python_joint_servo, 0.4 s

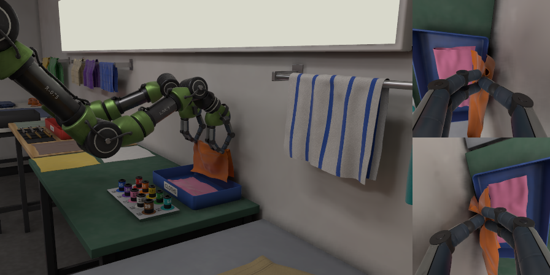R joints -7 35 81 -11 -66 -166, 763 -164 172, 19 -2 -98, -98 12 -19, 0, tips 0 -4 142, 12 9 145, -12 12 144. L joints -20 40 72 -17 -64 -160, 763 19 172, 19 0 -98, 98 0 19, 0, tips 0 5 143, 12 -8 145, -12 -7 145. Torso joints 647. Base. Camera 27 -1212 487, 53 82 -21, 84 -54 0
right.servo_j([-0.122, 0.617, 1.406, -0.201, -1.153, -2.905])
right.gripper.move(0.000)
right.move_thumb(0.000, -0.004, 0.142)
right.move_index(0.012, 0.009, 0.145)
right.move_middle(-0.012, 0.012, 0.144)
left.servo_j([-0.341, 0.699, 1.260, -0.293, -1.116, -2.788])
left.gripper.move(0.000)
left.move_thumb(0.000, 0.005, 0.143)
left.move_index(0.012, -0.008, 0.145)
left.move_middle(-0.012, -0.007, 0.145)
torso.move(0.647)
base.move(0.000, 0.000, 0.000)

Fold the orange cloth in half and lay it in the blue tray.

right.servo_j([-0.122, 0.629, 1.411, -0.199, -1.170, -2.908])
right.move_thumb(0.000, 0.001, 0.140)
right.move_index(0.012, 0.001, 0.142)
right.move_middle(-0.012, 0.009, 0.143)
left.servo_j([-0.341, 0.711, 1.264, -0.291, -1.131, -2.794])
left.move_thumb(0.000, -0.001, 0.140)
left.move_index(0.012, -0.003, 0.143)
left.move_middle(-0.012, -0.002, 0.143)
